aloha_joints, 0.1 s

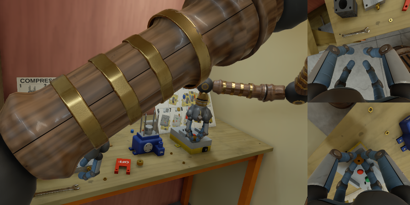R joints 72 53 -103 106 51 -89 46, 575 -333 88, 1 0 -100, 99 -14 1, 23, tips 0 -21 178, 22 0 178, 3 21 177, -21 1 177. L joints 87 63 -119 131 -152 79 -19, 531 346 164, 40 9 -91, 27 -96 2, 43, tips 0 31 178, 31 0 179, 0 -31 179, -31 0 179. Torso joints 618. Camera -85 634 601, 69 -66 -29, -66 -74 11
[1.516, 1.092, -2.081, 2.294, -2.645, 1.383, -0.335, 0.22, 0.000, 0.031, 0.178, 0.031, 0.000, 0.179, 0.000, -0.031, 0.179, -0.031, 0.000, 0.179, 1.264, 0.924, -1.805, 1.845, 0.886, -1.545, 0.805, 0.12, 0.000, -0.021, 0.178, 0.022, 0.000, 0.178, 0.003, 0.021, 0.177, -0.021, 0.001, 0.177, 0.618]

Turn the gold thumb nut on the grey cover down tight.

[1.515, 1.092, -2.080, 2.294, -2.645, 1.383, -0.335, 0.22, 0.000, 0.031, 0.179, 0.032, 0.000, 0.179, 0.000, -0.032, 0.179, -0.031, 0.000, 0.179, 1.268, 0.894, -1.787, 1.846, 0.857, -1.577, 0.973, 0.04, 0.000, -0.006, 0.169, -0.001, -0.003, 0.164, -0.005, 0.000, 0.165, 0.001, -0.002, 0.164, 0.618]
